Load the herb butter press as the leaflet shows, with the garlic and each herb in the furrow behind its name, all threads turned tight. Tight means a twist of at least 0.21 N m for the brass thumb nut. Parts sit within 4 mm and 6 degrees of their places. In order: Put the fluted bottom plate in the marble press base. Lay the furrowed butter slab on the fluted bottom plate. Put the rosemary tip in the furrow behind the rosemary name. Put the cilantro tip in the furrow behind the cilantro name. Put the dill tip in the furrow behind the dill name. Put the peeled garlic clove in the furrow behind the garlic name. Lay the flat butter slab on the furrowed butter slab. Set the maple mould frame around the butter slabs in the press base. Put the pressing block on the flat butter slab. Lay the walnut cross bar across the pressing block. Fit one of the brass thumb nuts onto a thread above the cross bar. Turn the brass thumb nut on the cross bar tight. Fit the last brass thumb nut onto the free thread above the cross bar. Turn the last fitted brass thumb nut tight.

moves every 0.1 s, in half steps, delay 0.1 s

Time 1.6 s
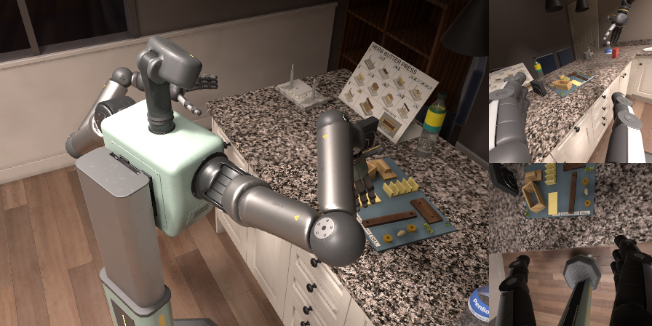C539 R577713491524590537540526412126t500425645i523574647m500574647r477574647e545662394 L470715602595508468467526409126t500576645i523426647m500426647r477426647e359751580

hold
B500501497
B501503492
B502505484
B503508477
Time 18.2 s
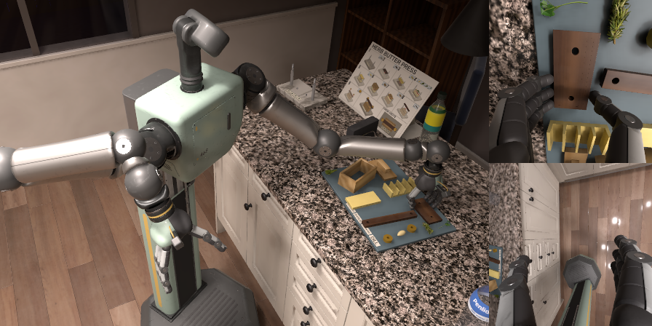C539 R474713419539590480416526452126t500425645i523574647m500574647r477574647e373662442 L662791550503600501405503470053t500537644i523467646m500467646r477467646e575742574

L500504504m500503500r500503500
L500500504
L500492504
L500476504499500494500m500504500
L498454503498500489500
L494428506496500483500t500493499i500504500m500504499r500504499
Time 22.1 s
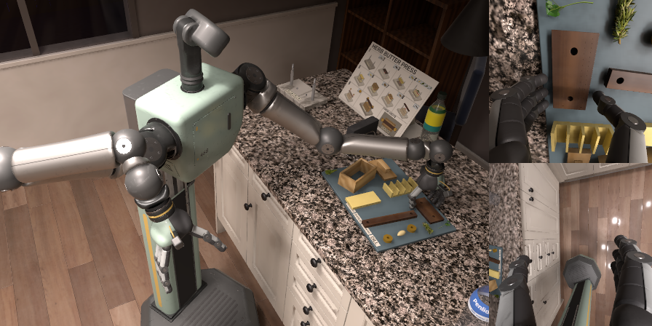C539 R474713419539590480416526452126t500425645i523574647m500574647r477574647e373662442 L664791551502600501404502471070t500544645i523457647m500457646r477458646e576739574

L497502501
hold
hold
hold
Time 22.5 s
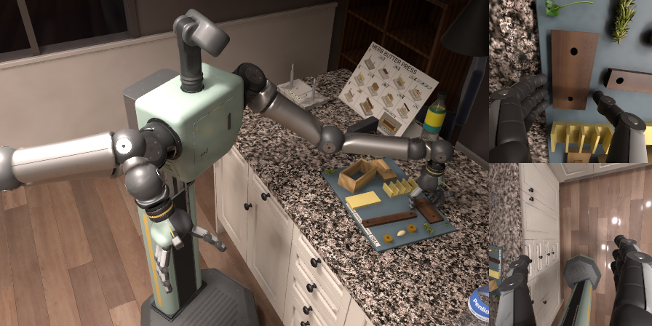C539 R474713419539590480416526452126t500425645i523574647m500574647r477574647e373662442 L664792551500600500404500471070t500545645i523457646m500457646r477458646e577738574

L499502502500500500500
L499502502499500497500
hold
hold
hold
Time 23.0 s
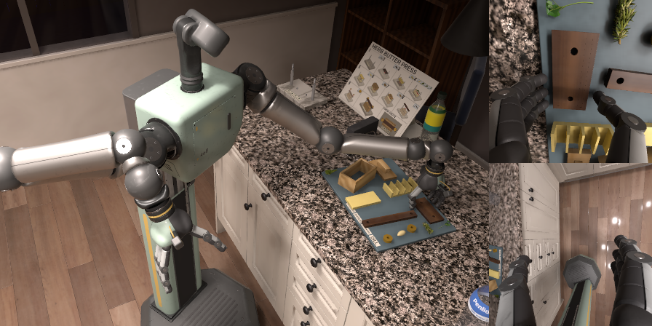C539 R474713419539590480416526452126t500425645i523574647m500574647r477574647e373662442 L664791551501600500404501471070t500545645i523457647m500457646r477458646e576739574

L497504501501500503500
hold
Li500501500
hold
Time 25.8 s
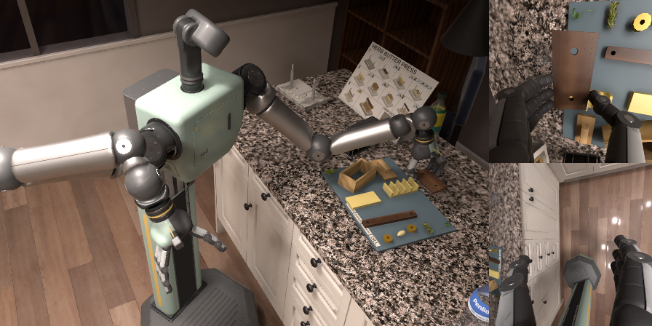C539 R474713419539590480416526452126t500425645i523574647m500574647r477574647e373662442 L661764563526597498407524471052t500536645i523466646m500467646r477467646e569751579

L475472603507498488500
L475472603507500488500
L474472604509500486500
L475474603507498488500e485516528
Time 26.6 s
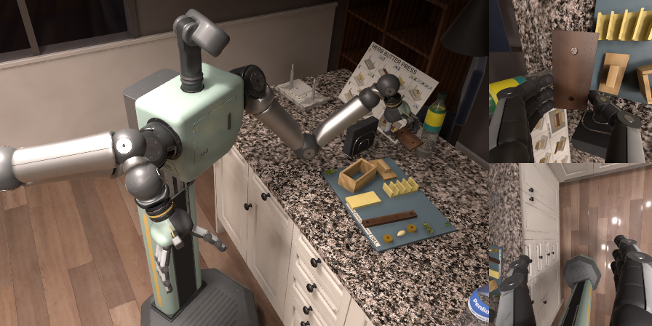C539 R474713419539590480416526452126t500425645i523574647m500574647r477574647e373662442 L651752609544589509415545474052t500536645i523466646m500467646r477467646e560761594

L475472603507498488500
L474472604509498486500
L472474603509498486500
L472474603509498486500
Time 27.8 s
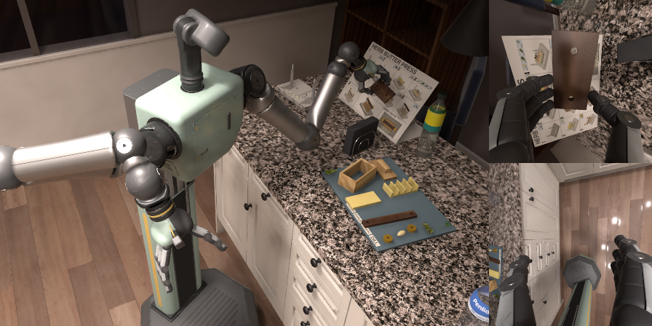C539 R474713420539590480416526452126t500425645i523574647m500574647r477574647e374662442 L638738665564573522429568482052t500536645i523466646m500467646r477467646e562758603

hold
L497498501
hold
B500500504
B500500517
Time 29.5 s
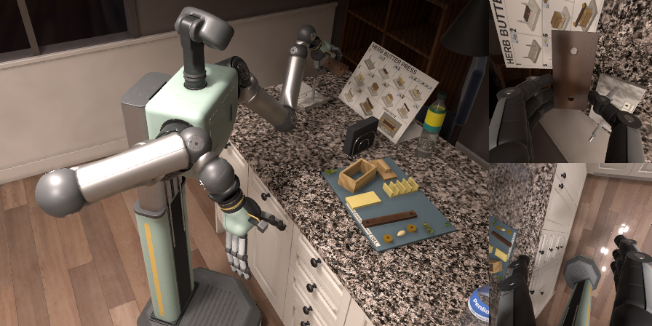C539 R513713431543590493434526429126t500425645i523574647m500574647r477574647e410662423 L597738714555573540438568461052t500536645i523466646m500467646r477467646e543758633

hold
L493502514497500505500
L485504529495500512500
L478504548491500521500
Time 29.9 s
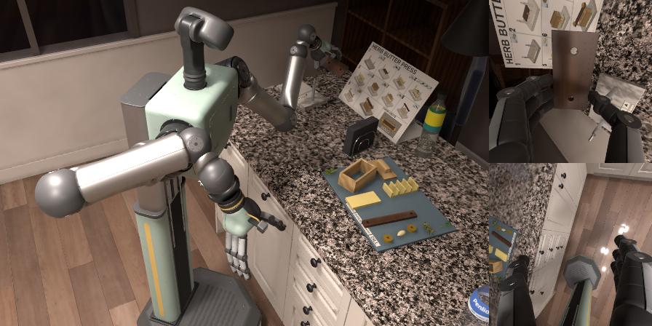C539 R513713431543590493434526429126t500425645i523574647m500574647r477574647e410662423 L597739716552576539436565460052t500536645i523466646m500467646r477467646e543756636

L472510563488500526500
L469514571485500529500
L469518571483500530500
L471522567482500528500
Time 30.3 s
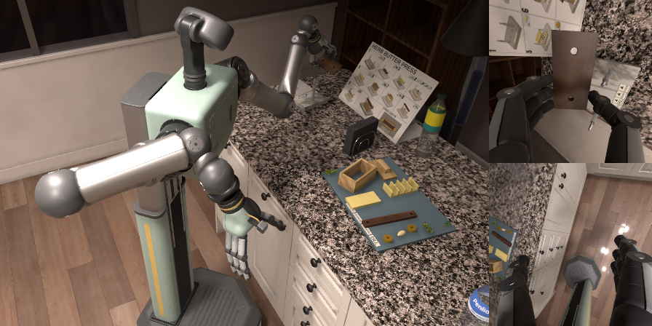C539 R513713431543590493434526429126t500425645i523574647m500574647r477574647e410662423 L591742730536588531424547455052t500536645i523466646m500467646r477467646e540746653

L471524564481500527500
L471528562478502527500
L474530559477502525500
L476530555478502521500
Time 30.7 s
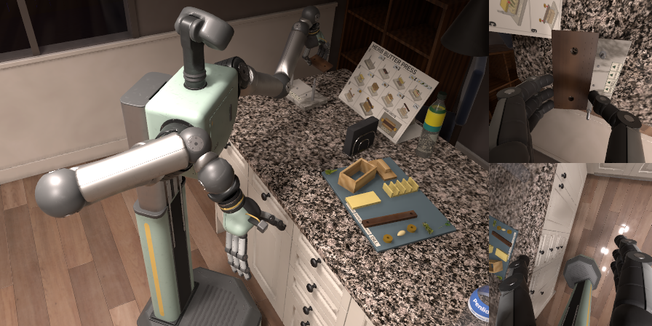C539 R513713432543590493434526429126t500425645i523574647m500574647r477574647e410662423 L585747743519597518417525450052t500536645i523466646m500467646r477467646e537736665

L479528547480502517500
L483526536485502513500
L485526523491500511500
L492518509497500505500
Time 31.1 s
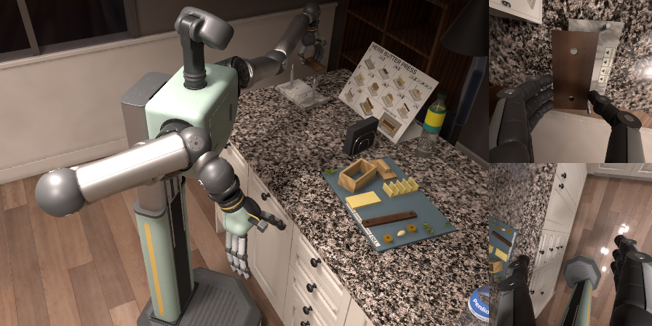C539 R513713432543590493434526429126t500425645i523574647m500574647r477574647e410662423 L580755754503600502414504449052t500536645i523466646m500467646r477467646e533713678

hold
L499498498500500500500
hold
hold
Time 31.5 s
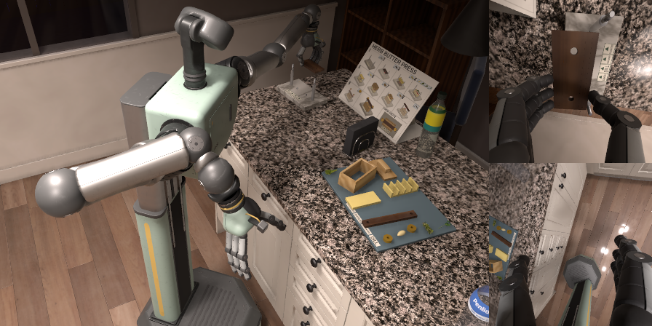C539 R513713431543590493434526429126t500425645i523574647m500574647r477574647e410662423 L580757755501600501414502449052t500536645i523466646m500467646r477467646e533711679

hold
hold
L497498497
L496498495
hold
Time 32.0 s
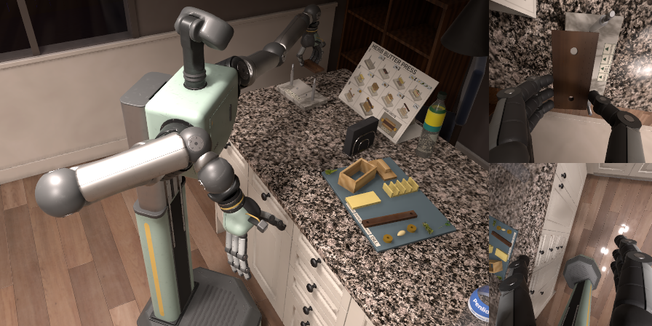C539 R513713432543590493434526429126t500425645i523574647m500574647r477574647e410662423 L580757755502600501414502449052t500536645i523466646m500467646r477467646e533711679

hold
hold
L485498492
L474502485
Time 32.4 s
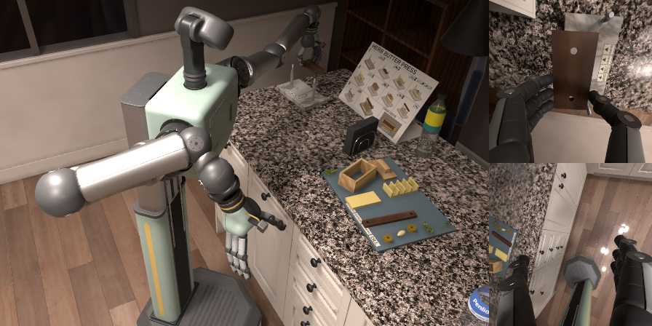C539 R513713432543590493434526429126t500425645i523574647m500574647r477574647e410662423 L580757754502600501414502449052t500536645i523466646m500467646r477467646e533712678

L461516478500498497500
L454530476
L464556483
L481576490498500501500
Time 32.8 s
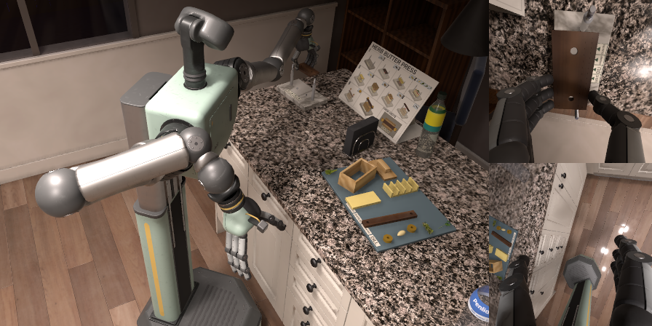C539 R513713431543590493434526429126t500425645i523574647m500574647r477574647e410662423 L572762750503600501415503448052t500536645i523466646m500467646r477467646e530730673

L493578495
L499570498
L499552498
L497534497
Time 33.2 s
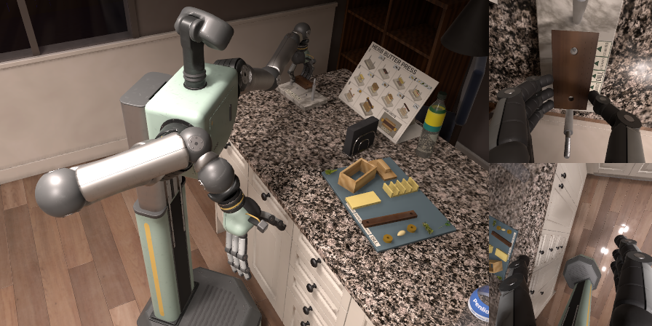C539 R513713432543590493434526429126t500425645i523574647m500574647r477574647e410662423 L570779749502600500415502448052t500536645i523466646m500467646r477467646e527735672

L496514498
hold
hold
hold
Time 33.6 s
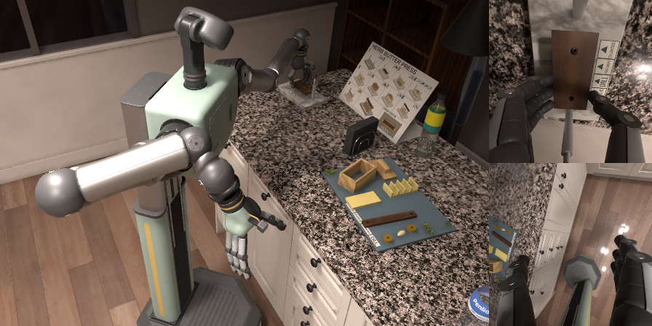C539 R513713432543590493434526429126t500425645i523574647m500574647r477574647e410662423 L570782749502600500415502448052t500536645i523466646m500467646r477467646e527736672

hold
L499498498
L497502500498502501500
L497508500
L497508500498502501500
L497510500498502501500
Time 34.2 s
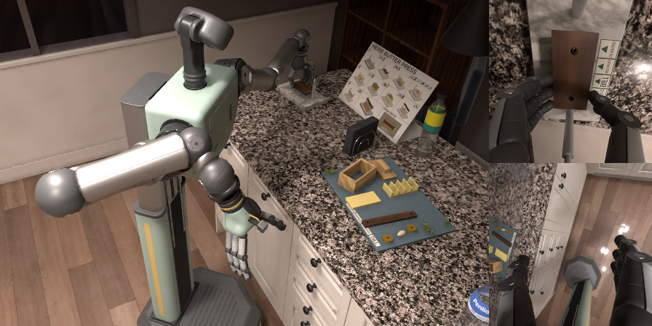C539 R513713432543590493434526429126t500425645i523574647m500574647r477574647e410662423 L570784749502600499414501449052t500536645i523466646m500467646r477467646e527735672

L497508500
L497508497
L497508497498500501500
L496508498
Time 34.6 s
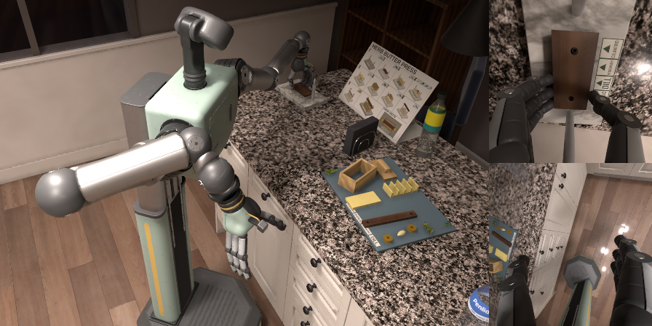C539 R513713432543590493434526429126t500425645i523574647m500574647r477574647e410662423 L570786750501600499414500449052t500536645i523466646m500467646r477467646e527735672

L497508500
L499506498
hold
hold
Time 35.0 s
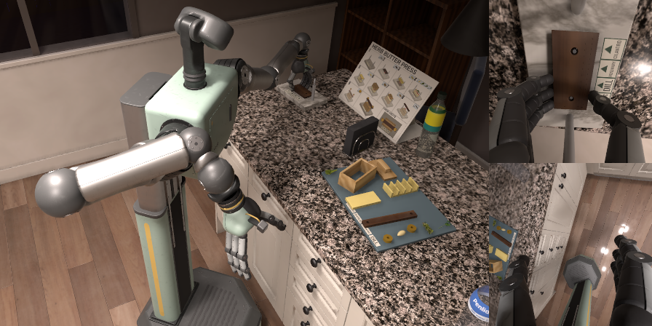C539 R513713431543590493434526429126t500425645i523574647m500574647r477574647e410662423 L570788749500600498414499449052t500536645i523466646m500467646r477467646e526734673

L497502500500500500500
hold
Lt500496499i500502500m500502499r500502500
Lt500499500i500501500m500500501r500501500
Lt500501500i500499500m500499500r500499500
hold
Lt500501500i500498500m500498500r500498500
Lt500502500m500498500r500498500
Lt500506500i500495500m500494500r500493500
Lt500509500i500493500m500490500r500489500
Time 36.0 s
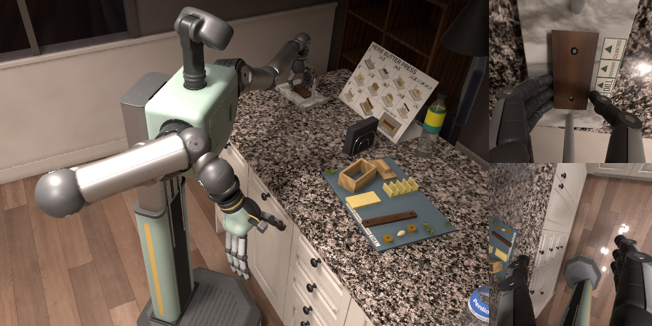C539 R513713431543590493434526429126t500425645i523574647m500574647r477574647e410662423 L570788750500600498414499449055t500538645i523464646m500465646r477466646e526734673

Lt500510500m500489500r500488501
Lt500508500m500490500r500490501
Lt500503500r500492501
Lt500499500m500501500
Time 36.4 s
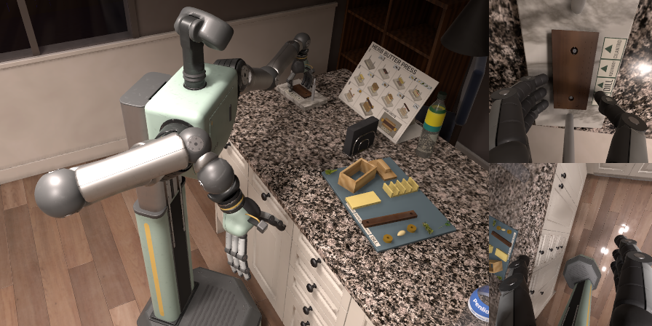C539 R513713431543590493434526429126t500425645i523574647m500574647r477574647e410662423 L570788750500600499414500449077t500548645i523458646m500453646r477456646e526734673

L499502498t500497500m500504500
Lr500496500
L499492498502500499500r500497500
L499474498507500496500r500498500
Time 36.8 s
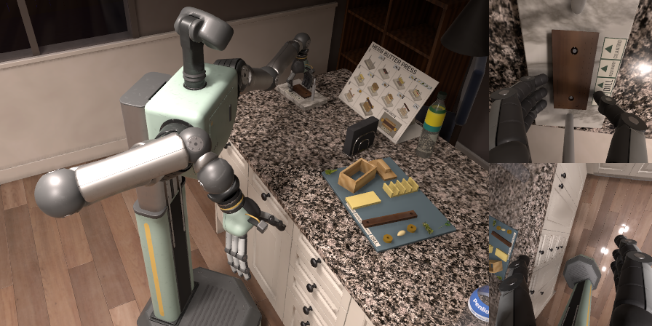C539 R513713431543590493434526429126t500425645i523574647m500574647r477574647e410662423 L570787749501600499414500449071t500545645i523458646m500456646r477453647e526735672

L497444497515500493500r500503500
L495418497519500489500r500504500
L493400495525500486500r500504500
L493392495527500485500
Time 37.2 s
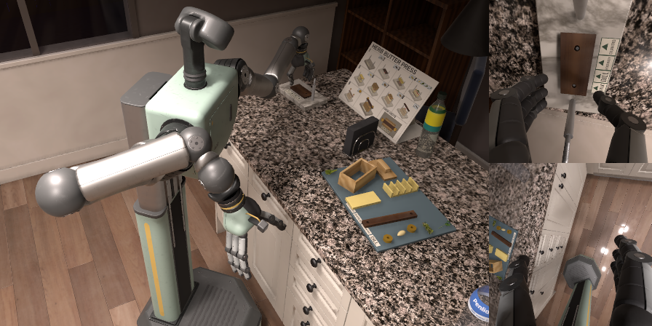C539 R513713432543590493434526429126t500425645i523574647m500574647r477574647e410662423 L570775750507599511414512450071t500545645i523458646m500457646r477455647e526741668

L495392494527500485500
L498392494528498484500
L505400478523496481500
L515416453516494476500
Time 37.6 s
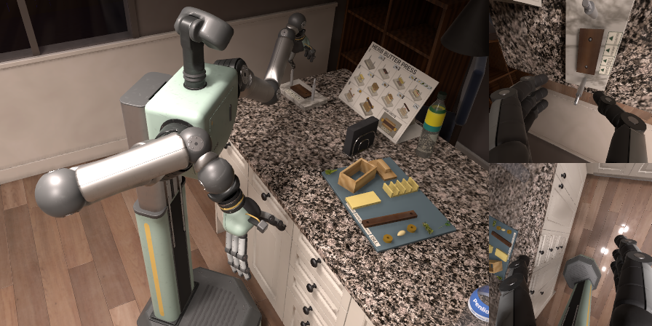C539 R513713432543590493434526429126t500425645i523574647m500574647r477574647e410662423 L571749747521592533418535454071t500545645i523458646m500457646r477456647e530746662

L524438430507490471500
L532464412495488470500
L536484406488490471500
L537494405485490470500
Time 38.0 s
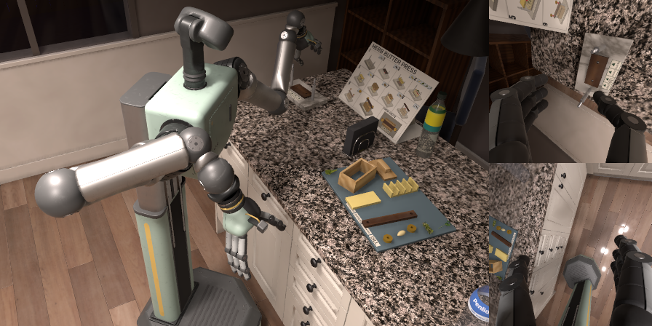C539 R513713431543590493434526429126t500425645i523574647m500574647r477574647e410662423 L577740732536586536430550449071t500545645i523458646m500457646r477456647e536751652

L539496404484488472500
L537496402482490473500
L537496402482490473500
L539496404482490473500
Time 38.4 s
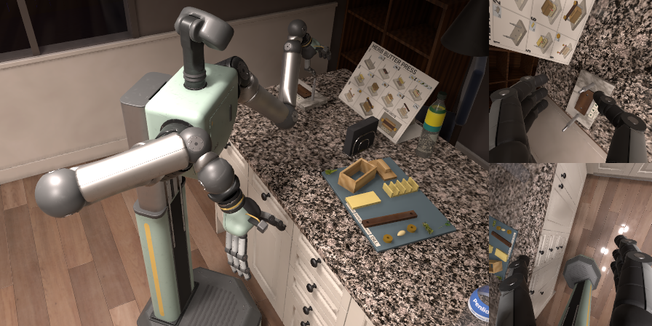C539 R513713431543590493434526429126t500425645i523574647m500574647r477574647e410662423 L586739711551581530446557438071t500545645i523458646m500457646r477456647e544756635

L539496404482492473500
L537496405481492472500
L537498405479492473500
L539498404479492473500
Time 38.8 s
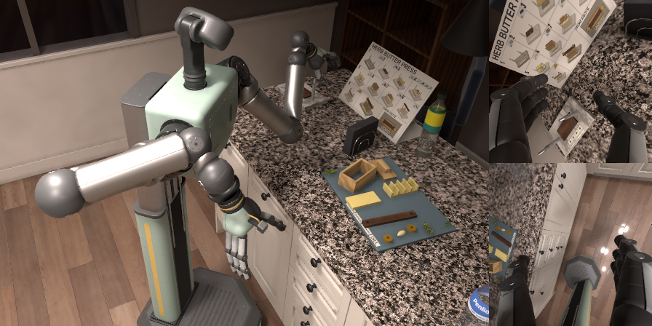C539 R513713431543590493434526429126t500425645i523574647m500574647r477574647e410662423 L596738686567571523465557425071t500545645i523458646m500457646r477456647e548760611

L539498404479492476500
L539500404479492478500
L540502405479492481500
L540504405479492484500
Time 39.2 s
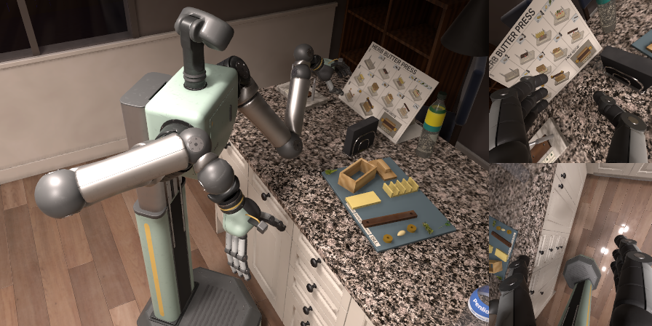C539 R513713431543590493434526429126t500425645i523574647m500574647r477574647e410662423 L604738667576563518478550416071t500545645i523458646m500457646r477456647e545762596

L542506404478492490500e450526453
L541508407479492494500
L543510405479490497500
L541514407477490501500
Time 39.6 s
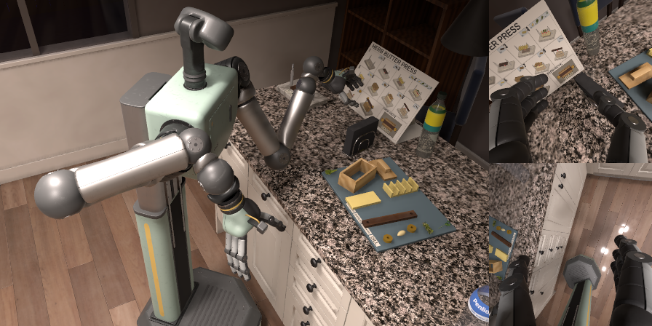C539 R513713431543590493434526429126t500425645i523574647m500574647r477574647e410662423 L614739646579560514488537408071t500545645i523458646m500457646r477456647e534767587

L543516408477490504500
L544516407478488508500
L544520407479488513500
L544524410477486517500
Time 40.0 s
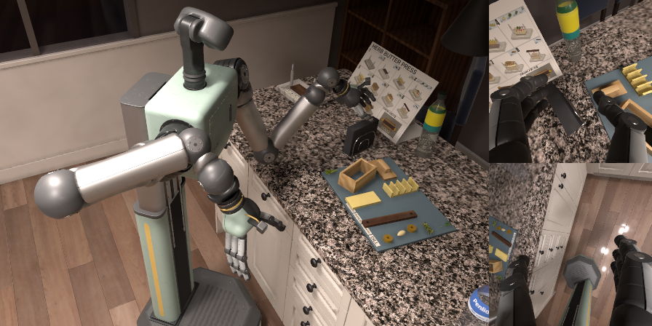C539 R513713431543590493434526429126t500425645i523574647m500574647r477574647e410662423 L624744622573567511496520402071t500545645i523458646m500457646r477457647e525774608

L544524410478484521500
L544524410481484524500
L542524411482484526500
L544524410482482526500
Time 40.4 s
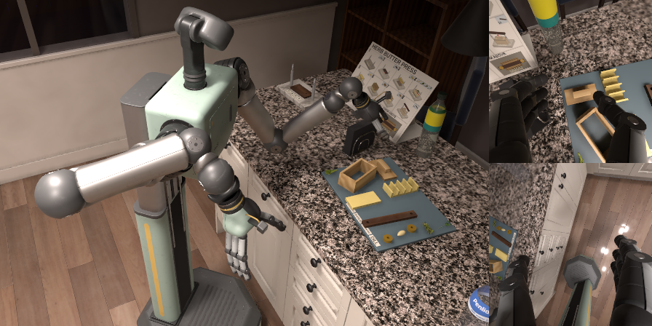C539 R513713431543590493434526429126t500425645i523574647m500574647r477574647e410662423 L634750602559580509507506400071t500545645i523458646m500457646r477457647e538767612

L544524410484482524500
L544526410484480524500
L541534412485480523500
L538546418490482522500
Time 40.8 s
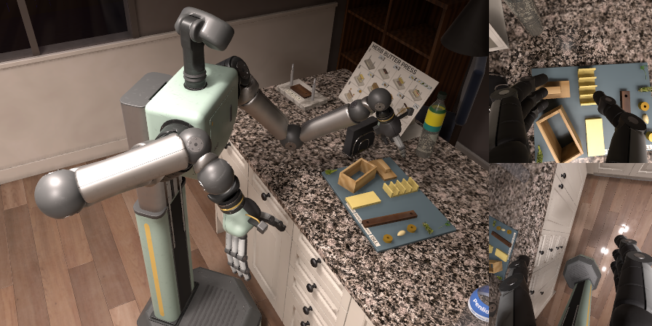C539 R513713431543590493434526429126t500425645i523574647m500574647r477574647e410662423 L642756584544590508520499402071t500545645i523458646m500457646r477457647e549759606

L530562437493486519500
L520578462496490514500
L508578485501496507500
L500560497
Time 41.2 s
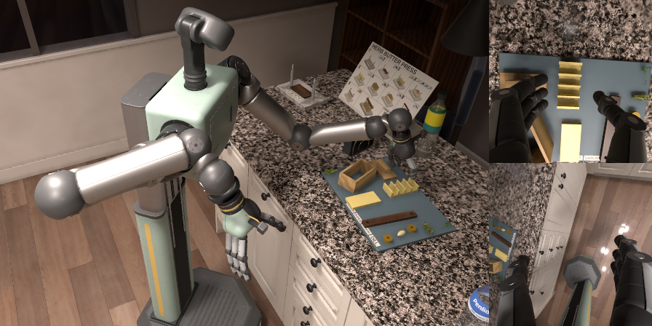C539 R513713431543590493434526429126t500425645i523574647m500574647r477574647e410662423 L648771571530595508530499405071t500545645i523458646m500457646r477457647e555753598

L497536503500500500500
hold
hold
L500498503500500500500
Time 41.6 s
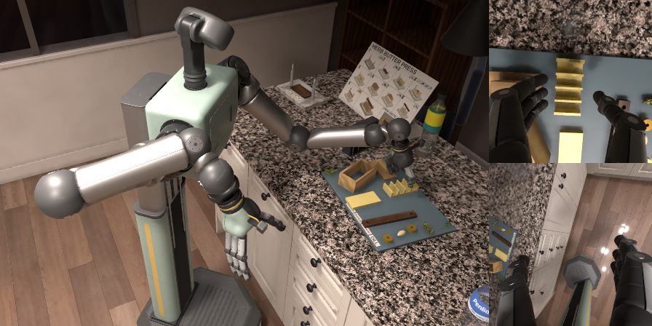C539 R513713431543590493434526429126t500425645i523574647m500574647r477574647e410662423 L648778571530595509530499405071t500545645i523458646m500457646r477457647e553755598

hold
hold
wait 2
L498500507
hold
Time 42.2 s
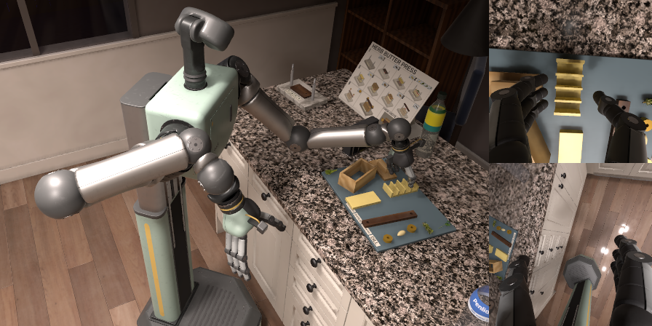C539 R513713431543590493434526429126t500425645i523574647m500574647r477574647e410662423 L648778571530595509530500405071t500545645i523458646m500457646r477457647e553755598

hold
L500500503
L500512503
L500524503
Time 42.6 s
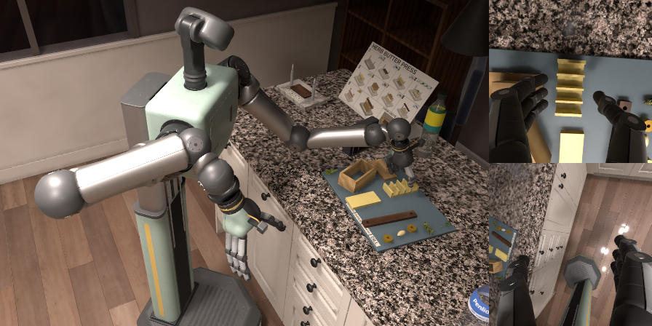C539 R513713431543590493434526429126t500425645i523574647m500574647r477574647e410662423 L648778572530595509530500405071t500545645i523458646m500457646r477457647e553755598

L500538503
L500544503
L500540503
L498526504
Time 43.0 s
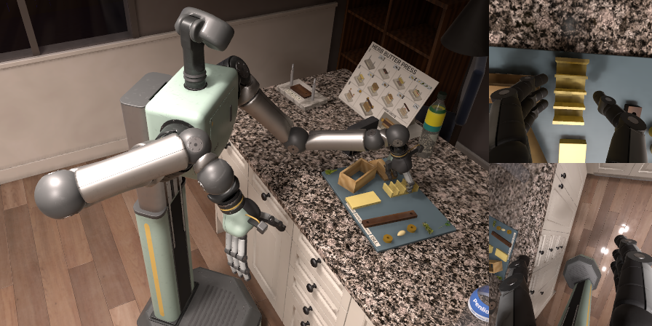C539 R513713431543590493434526429126t500425645i523574647m500574647r477574647e410662423 L649786572530595509530500405071t500545645i523458646m500457646r477457647e551757598

L498512504
L498502501500500500500
hold
hold
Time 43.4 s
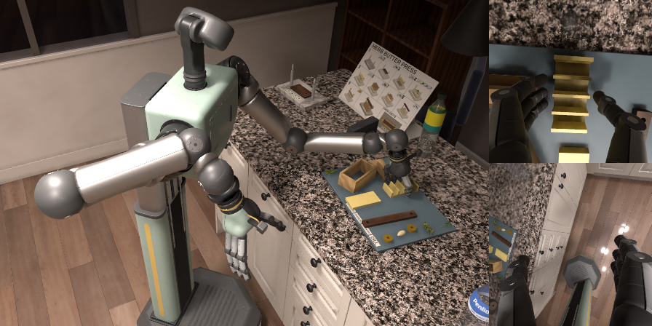C539 R513713431543590493434526429126t500425645i523574647m500574647r477574647e410662423 L648789572530595509530500405071t500545645i523458646m500457646r477457646e550757598

L498500501500498500500t500498500i500502500m500502500r500502500
Lt500495500i500505500m500506500r500506500
L498498501t500492500i500509500m500509500r500509500
Lt500490500i500505500m500506500r500511500
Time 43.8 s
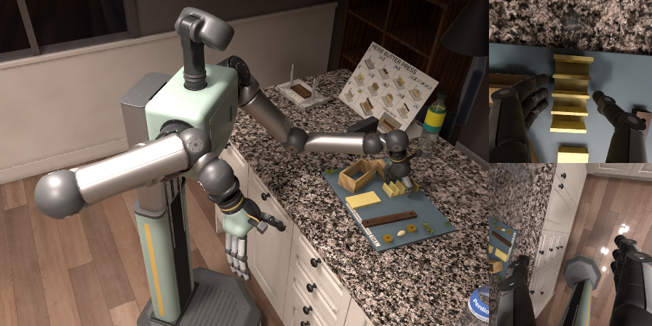C539 R513713431543590493434526429126t500425645i523574647m500574647r477574647e410662423 L648789572529595510531500405067t500544645i523459646m500459646r477457646e551757598

Lt500495500i500505500m500505500r500505500
Lt500495500i500504500m500505500r500505500
Lt500498500i500501500m500501500r500501500
Lt500495499i500501500m500501500r500502500
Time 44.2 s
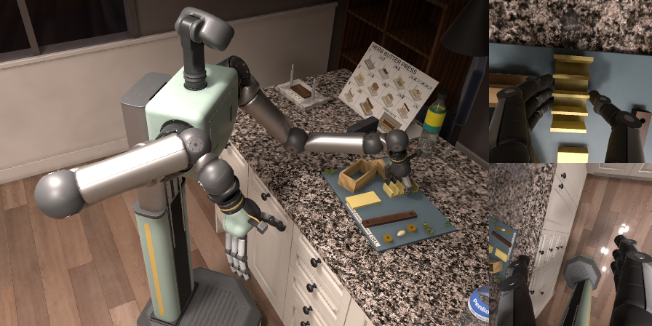C539 R513713431543590493434526429126t500425645i523574647m500574647r477574647e410662423 L648789572529595510531500405053t500536645i523466646m500466646r477466647e551757598

Lt500493499i500502500m500502500r500502500
Lt500493499i500503500m500503500r500504500
Lt500493499i500504499m500504499
Lr500505499
L500494503m500504499
L500488503i500503500m500504500
L498472504496500495500
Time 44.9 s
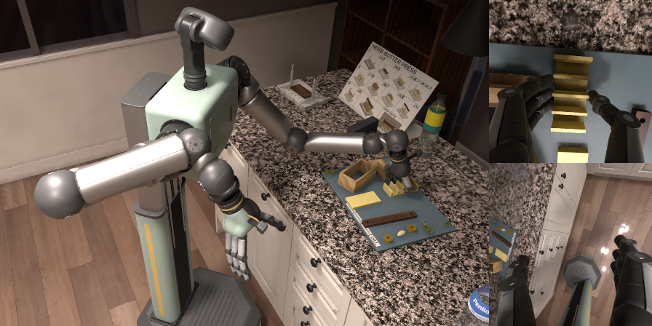C539 R513713431543590493434526429126t500425645i523574647m500574647r477574647e410662423 L648789572529595510531500405051t500535645i523467646m500467646r477467646e551757598

L495454504492500494500
L494426508489502491500
L493404514488502486500
L485400531490502482500
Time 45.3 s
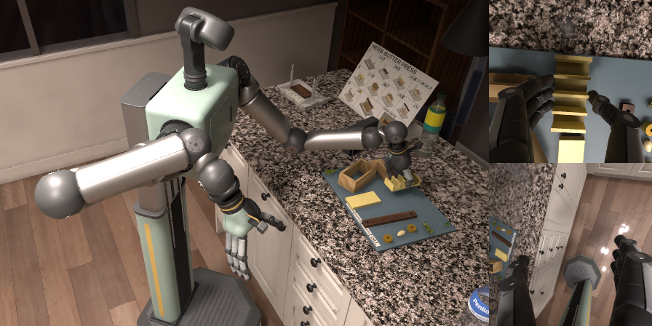C539 R513713431543590493434526429126t500425645i523574647m500574647r477574647e410662423 L648776573535594504529493405050t500535645i523467646m500467647r477467646e550758598

L476410552493502482500e487514509
L470422573497500484500
L465436585504498486500
L463446589507498486500
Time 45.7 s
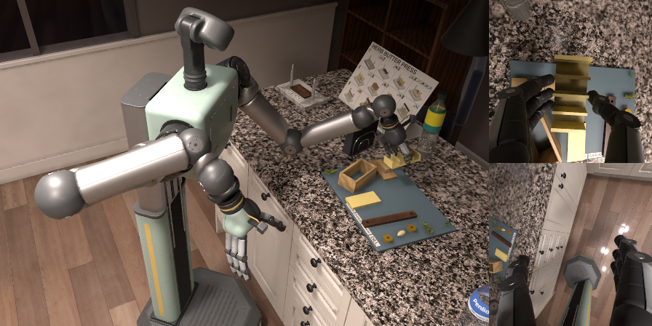C539 R513713431543590493434526429126t500425645i523574647m500574647r477574647e410662423 L643758585547588500528485405050t500535645i523467646m500467647r477467646e546761603

L463446592504498486500
L461450593505496488500
L461454593507494489500
L463458595505492490500
